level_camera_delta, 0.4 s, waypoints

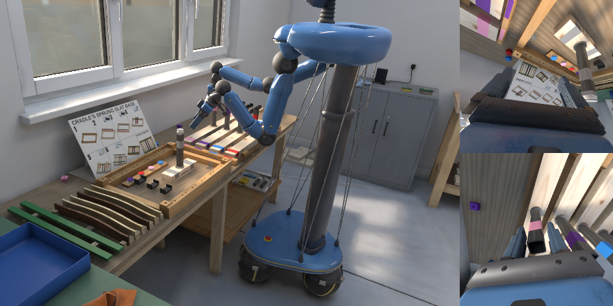R -46 622 2040, 1 100 0, 100 -1 2, 44. L -132 589 1630, -58 82 3, -5 0 -100, 94. Base. Camera 790, 3 41 91, 100 -7 0

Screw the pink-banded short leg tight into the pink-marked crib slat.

R500500500500500500460 L500500500 B500501500
